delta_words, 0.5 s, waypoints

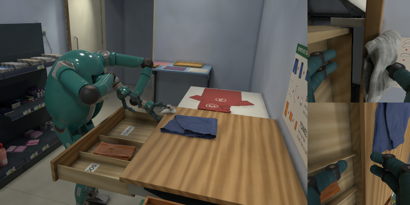R -92 516 1383, 67 72 -19, 69 -70 -21, 37, tips 0 -27 145, 12 26 147, -12 26 147. L 94 641 1614, 92 28 -27, 27 -96 -9, 76, tips 0 49 145, 12 -44 147, -12 -44 147. Base. Camera 1476, 1 33 94, 100 -3 0

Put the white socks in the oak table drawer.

R right 0 close 1t500500500i500501500m500500500 L right 2 up 7 close 8t500501500i500509500m500509500 B500500500
